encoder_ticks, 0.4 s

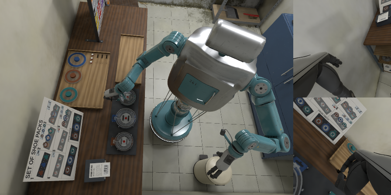R joints -1 31 5 117 -2 -96 62, 382 -448 84, 0 0 -100, 50 -87 0, 0, tips 18 36 106, 19 55 108, 7 45 63. L joints 49 53 -35 129 47 -97 51, 445 251 270, 0 0 -100, -100 0 0, 96, tips 15 12 123, 21 -106 124, 4 -106 125. Torso joints 410. Base. Camera 724 -82 1176, -40 -14 -90, -52 85 9
2038,2398,2104,3380,2031,957,2751,0,18,36,106,19,55,108,7,45,63,2602,2647,1649,3520,2583,943,2631,96,15,12,123,21,-106,124,4,-106,125,410,0,0,2048

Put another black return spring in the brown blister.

2225,2292,1933,3265,1939,888,2792,0,18,41,103,19,50,105,7,45,63,2601,2647,1649,3520,2583,944,2631,96,15,12,123,21,-106,124,4,-106,125,410,0,0,2048
